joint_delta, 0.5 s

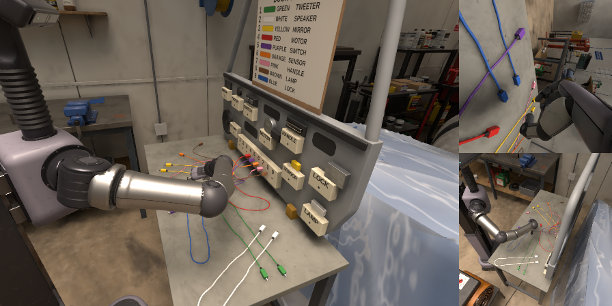R joints 71 49 92 86 -48 -54 -135, 514 -51 81, 48 47 -74, -71 71 -1, 15, tips 14 20 90, 14 59 91, 5 36 62, -9 33 55. Torso joints 807. Base. Camera -64 -670 673, 69 54 -48, 63 -77 3

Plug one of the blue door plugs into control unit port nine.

R488474509460518458440499t500500500i500500500m499500500r500500500 B500500500
